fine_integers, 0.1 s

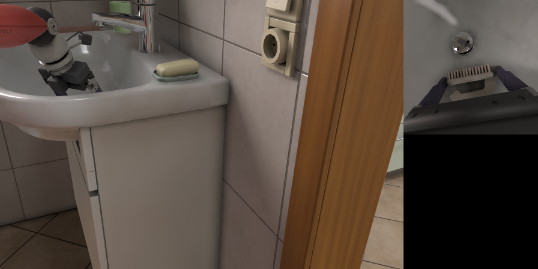R 327 469 10, 35 31 -89, 66 -75 0, 110. Camera 229 -423 341, 39 81 -44, 91 -42 2
32672,46900,1018,-27113,-10234,-6626,10969

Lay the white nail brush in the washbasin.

31690,45839,3667,-27106,-10218,-6630,11000
